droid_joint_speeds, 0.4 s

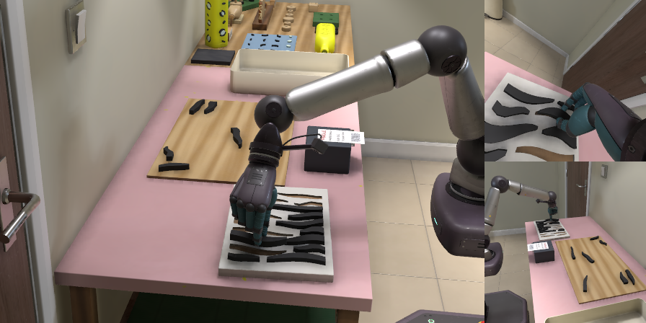R joints -47 39 -28 75 57 57 -78, 534 377 53, 0 0 -100, 21 98 0, 7, tips 16 30 124, 16 61 126, 7 45 63, -10 43 56, -22 42 51. Torso joints 468. Base. Camera 428 1575 774, 11 -90 -42, -99 -13 2

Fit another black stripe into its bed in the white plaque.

[-0.01, 0.01, 0.00, 0.00, 0.00, 0.00, 0.00, 1.00, -0.002, 0.000, 0.001, 0.000, 0.000, 0.000, 0.000, 0.000, 0.000, 0.000, 0.000, 0.000, 0.000, 0.000, 0.000, 0.000, 0.000, 0.000, 0.000]
